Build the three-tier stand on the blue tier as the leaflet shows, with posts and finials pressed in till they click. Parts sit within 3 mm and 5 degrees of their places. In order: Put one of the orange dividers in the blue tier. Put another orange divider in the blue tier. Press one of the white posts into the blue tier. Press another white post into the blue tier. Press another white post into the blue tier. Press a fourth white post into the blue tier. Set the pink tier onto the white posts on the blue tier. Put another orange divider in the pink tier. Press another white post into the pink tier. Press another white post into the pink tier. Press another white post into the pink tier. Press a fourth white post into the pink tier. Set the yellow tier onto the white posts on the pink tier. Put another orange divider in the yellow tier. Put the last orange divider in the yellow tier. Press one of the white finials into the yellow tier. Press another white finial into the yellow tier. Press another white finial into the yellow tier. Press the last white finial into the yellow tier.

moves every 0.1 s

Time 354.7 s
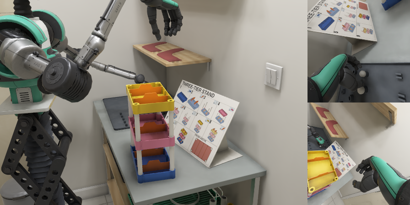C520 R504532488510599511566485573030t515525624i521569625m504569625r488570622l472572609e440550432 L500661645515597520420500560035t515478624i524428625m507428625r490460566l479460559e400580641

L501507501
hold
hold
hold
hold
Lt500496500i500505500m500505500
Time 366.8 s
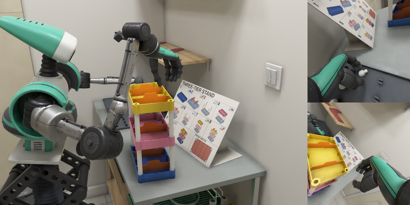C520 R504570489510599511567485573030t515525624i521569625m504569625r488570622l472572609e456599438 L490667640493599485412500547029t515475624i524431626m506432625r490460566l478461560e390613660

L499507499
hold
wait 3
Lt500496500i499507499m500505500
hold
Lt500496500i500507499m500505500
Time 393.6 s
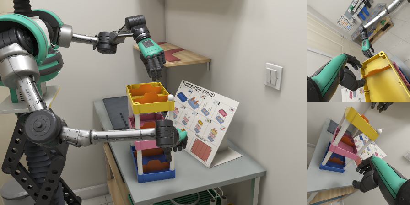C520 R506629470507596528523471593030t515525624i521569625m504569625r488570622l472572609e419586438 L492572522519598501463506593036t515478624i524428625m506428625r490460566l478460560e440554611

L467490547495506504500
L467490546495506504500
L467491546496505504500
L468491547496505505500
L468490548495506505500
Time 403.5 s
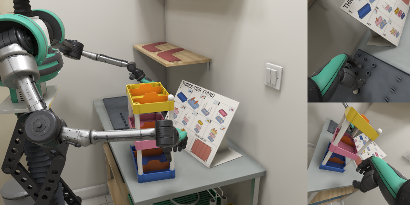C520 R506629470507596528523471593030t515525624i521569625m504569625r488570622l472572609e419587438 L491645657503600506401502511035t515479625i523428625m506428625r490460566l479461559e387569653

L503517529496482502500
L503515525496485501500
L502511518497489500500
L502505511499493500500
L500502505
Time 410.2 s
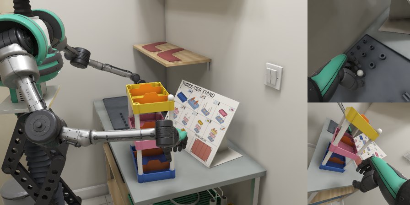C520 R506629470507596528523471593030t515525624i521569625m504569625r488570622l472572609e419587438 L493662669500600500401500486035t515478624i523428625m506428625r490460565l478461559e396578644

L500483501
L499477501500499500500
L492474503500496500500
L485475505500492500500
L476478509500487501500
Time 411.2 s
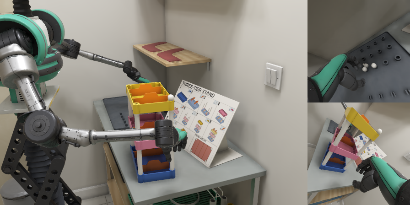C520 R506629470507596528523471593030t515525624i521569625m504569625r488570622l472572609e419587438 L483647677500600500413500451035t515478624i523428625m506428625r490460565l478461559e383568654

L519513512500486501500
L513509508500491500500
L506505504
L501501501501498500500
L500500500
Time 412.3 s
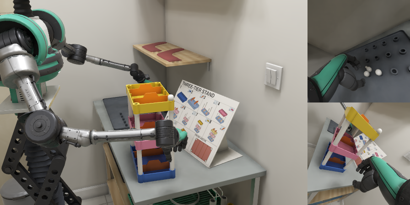C520 R506629470507596528523471593030t515525624i521569625m504569625r488570622l472572609e419587438 L489651681499600500421500438035t515478624i523428625m506428625r490460565l478461559e391574649

L503506499500501499500
L504512499
L503517499
L502520499
L500519500
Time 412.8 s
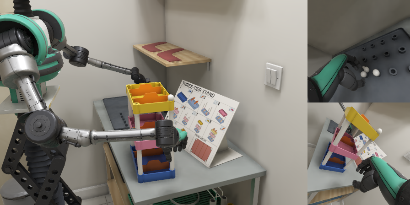C520 R506629470507596528523471593030t515525624i521569625m504569625r488570622l472572609e419587438 L490658681500600500421500439035t515478624i523428625m506428625r490460565l478461559e395577645

L500515500
L500510500
L500505500
hold
hold
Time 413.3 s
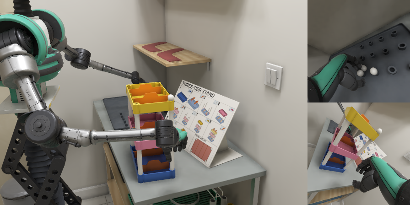C520 R506629470507596528523471593030t515525624i521569625m504569625r488570622l472572609e419587438 L490662681500600500421500439035t515478624i523428625m506428625r490460565l478461559e397579643

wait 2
Lt500496500i500504500m500505500
hold
Lt500496500i500504500m500505500
Lt500496500i500504500m500505500
Li500504500m501500500
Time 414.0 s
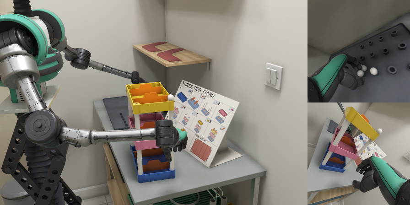C520 R506629470507596528523471593030t515525624i521569625m504569625r488570622l472572609e419587438 L490662681500600500421501439026t515474624i523433625m506433626r490460565l478461559e397579643

Lt500497500i500504500m500499500
Lt500496500i500504500
Li500504500
Lt500496500i500504500
Lt500496500i500499500
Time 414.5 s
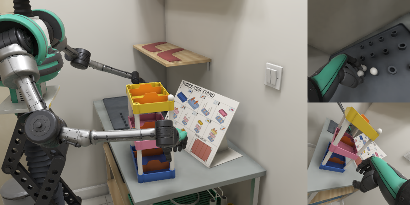C520 R506629470507596528523471593030t515525624i521569625m504569625r488570622l472572609e419587438 L490662681500600500421501439018t516469624i524438625m506432626r490460565l478461559e397579643

Li500499500
Lt499496500
hold
Lt500496500
Lt500500499i500501500m500501500
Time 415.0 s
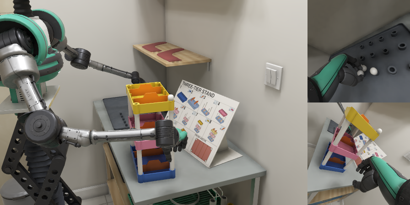C520 R506629470507596528523471593030t515525624i521569625m504569625r488570622l472572609e419587438 L490662681500600500421500439015t515464624i524437625m506432626r490460565l478461559e397579643

Lt501496499i500503499m500504499r500499499l501500499
Lt500497499r500500498l501500497
Lm500503499r500500497
Lt500497499r500500497
Ll500499498
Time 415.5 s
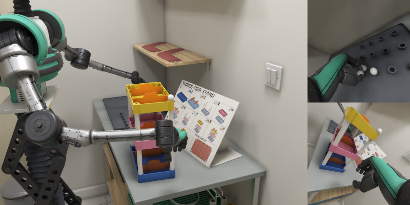C520 R506629470507596528523471593030t515525624i521569625m504569625r488570622l472572609e419587438 L490662681500600500421501439012t515463624i524439625m506433625r491460562l479461556e397579643

Lm500503499r500499498
L500499500t500496499l500499498
L500496500r499499498
L500492500
L500487500i500501500r499499498l500499499
L500482497499501500500i500501500
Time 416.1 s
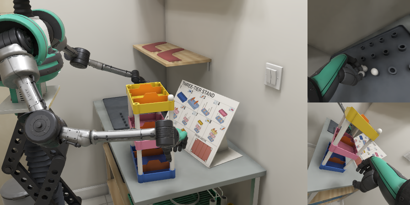C520 R506629470507596528523471593030t515525624i521569625m504569625r488570622l472572609e419587438 L490660681500600500421501439007t515460623i524440625m506436625r490459560l479460554e396578644

L499476490499503500500t500498500i500502500m500501500r500499499l500500499
L497471479500506500500t500500502i500502501m500503501r500501507l501502506
L496468468500509500500i500503501m500503501
L495466460500511500500t500499501i500504501m500504501r500501506
L495466455500512500500t500497500i500506500m500505500
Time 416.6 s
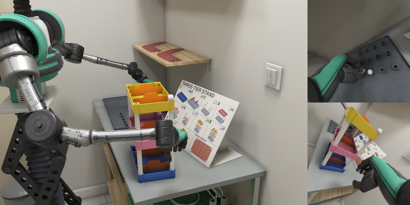C520 R506629470507596528523471593030t515525624i521569625m504569625r488570622l472572609e419587438 L489645669501600500414501448003t515459625i524443626m506439626r490460566l479461559e386572651

L495472462500510500500i500506500m500506500
L498485480m500506500e496489506
Lm500506500
Lt500499499i499503499m500501499
L500501500t500494498i499504498m500502498r500500499l500500499
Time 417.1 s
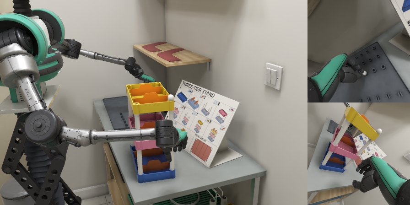C520 R506629470507596528523471593030t515525624i521569625m504569625r488570622l472572609e419586438 L488638659501600500410501456000t515458625i524448626m506447626r490460566l479461560e383567654

Lt501492497i499505498m500502498r500500497l500500497
Lt501495499i499503499m500501500r500500498l501500498
L501505503t501499499i500499500m500498500l501500499
L504512508500501500500t500510501i501490501m500490501r500500501l500500501
L508524516500502500500t500518500i501483500m500484500r500500502l500500502
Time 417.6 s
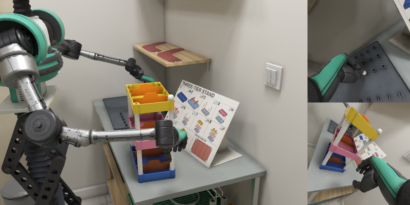C520 R506629470507596528523471593030t515525624i521569625m504569625r488570622l472572609e419586438 L488640660501600500410501456000t515458624i524447626m506444625r490460564l479461558e384569653

L512534523500503501500t500520500i500481500m500484500
L511535522500503501500i499488499m500490500
L509526516500502500500
L504515509
hold
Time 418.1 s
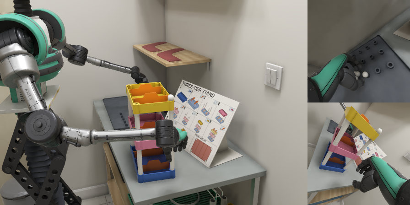C520 R506629470507596528523471593030t515525624i521569625m504569625r488570622l472572609e419586438 L493654669500600500408499460034t515478624i524429625m506428625r490460566l479461559e393575647

L500500501
hold
hold
L501503501
L501507501
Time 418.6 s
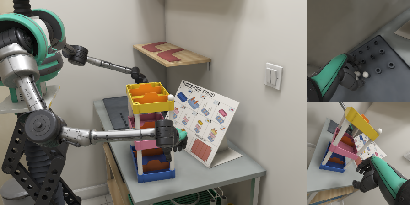C520 R506629470507596528523471593030t515525624i521569625m504569625r488570622l472572609e419586438 L493655670500600500408500460035t515478624i524429625m506428625r490460566l479461559e393575647

L501512502
L501515502501500499500
L500517501
L500516500
L500513499500500500500
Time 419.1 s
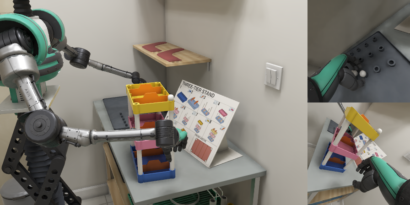C520 R506629470507596528523471593030t515525624i521569625m504569625r488570622l472572609e419586438 L494662671501600501408501460035t515478624i524429625m506428625r490460566l479461559e396578643

L500509500
hold
hold
hold
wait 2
Lt500495500i500504500m500505500
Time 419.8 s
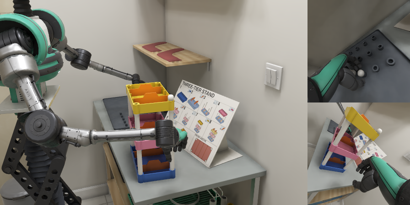C520 R506629470507596528523471593030t515525624i521569625m504569625r488570622l472572609e419586438 L494664671501600501408501460034t515478624i524429625m506428625r490460566l479461559e398579642

L500500500
Li500504500m500505500
Lt500496500i500504500m500505500
Li500504500m500505500
Lt500497500i500504500m500505500
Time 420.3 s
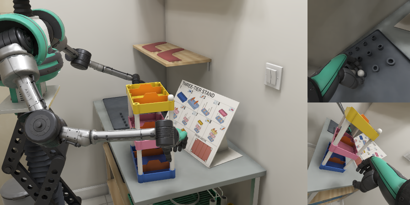C520 R506629470507596528523471593030t515525624i521569625m504569625r488570622l472572609e419586438 L494664671501600501408501460020t515471624i524436625m506437625r490460566l479461559e398579642

Lt500496500i500505500m500505500
Li500505500m500505500
Lt500501500i500501500m500503500
Lt500496499i499501499m500502499
Lt501492498i499502499m500502498r500500497l500500498
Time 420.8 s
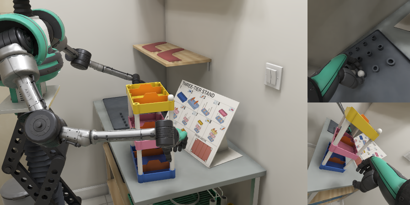C520 R506629470507596528523471593030t515525624i521569625m504569625r488570622l472572609e419586438 L494664671501600501408501460017t515471624i524438625m506440626r490460566l479461559e398579642

Lt501493498l501500497
Lt500494499r500500497
Lt500495499i500503499m500503499r500500497l501500497
hold
Lr500499498l500499498
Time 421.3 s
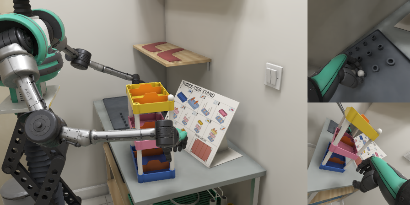C520 R506629470507596528523471593030t515525624i521569625m504569625r488570622l472572609e419586438 L494664671501600501408501460016t515470624i524438625m506440625r490460561l479461555e398579642

hold
L500498500
L500496500
L500492500r500499499
L500488499
L499482496t500494499l500499499
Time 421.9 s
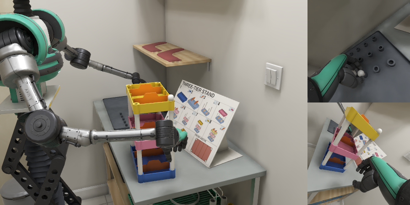C520 R506629470507596528523471593030t515525624i521569625m504569625r488570622l472572609e419586438 L494662670501600501408501460016t515470624i524438625m506440625r490459560l479460554e396578643

L498476491500502500500
L496470483500504500500i499503499
L493467471500507500500t501493498i499504499m500504499r500500499
L491464462499509500500l500500499
L491463458499510500500r500499498e484480516
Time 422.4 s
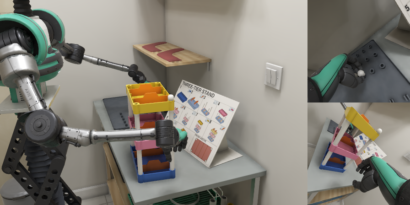C520 R506629470507596528523471593030t515525624i521569625m504569625r488570622l472572609e419586438 L491647659501600501405501468016t515470624i524438625m507440626r490458559l478459553e387572651

L491463457499510500500
L491464456499510501500
L490464456499510501500
L491463456499510501500
L490463457499509500500
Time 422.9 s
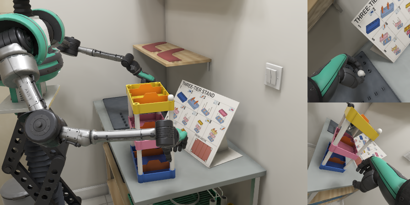C520 R506629470507596528523471593030t515525624i521569625m504569625r488570622l472572609e419586438 L486629637501600501401501485016t515470624i524438625m507440626r490457557l478459552e381563656

L491462457499510500500
L490463456500510501500
L491463456500510501500
L491463456499510501500
L491463456499510500500
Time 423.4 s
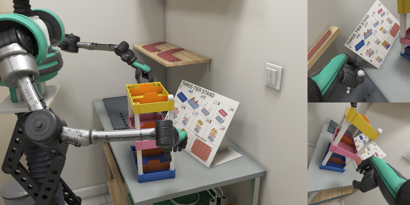C520 R506629470507596528523471593030t515525624i521569625m504569625r488570622l472572609e419586438 L482612617501600501400501499016t515470624i524438625m507440626r490457557l478459552e383560657

L490463456499510500500
L490463456499510501500
L490463457499510501500
L490463457500510500500
L490464456500510500500
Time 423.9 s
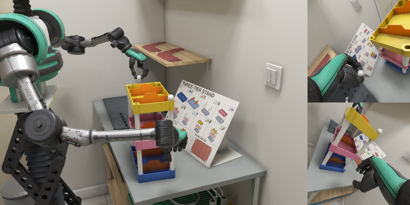C520 R506629470507596528523471593030t515525624i521569625m504569625r488570622l472572609e419586438 L476591592501600500402501519016t515470624i524438625m507440626r490457557l478459552e392563654

L490464456500510501500
L493466456499509501500e538502481
L499471457499508500500
L509481458499506500500
L521493459
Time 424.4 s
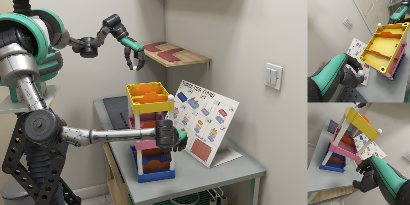C520 R506629470507596528523471593030t515525624i521569625m504569625r488570622l472572609e419586438 L475576570501600499405501533016t515470624i524438625m507440626r490457557l478459552e411565644

L531502461500501501500
L536507466
L537509481
L535511501
L530510515499500499500
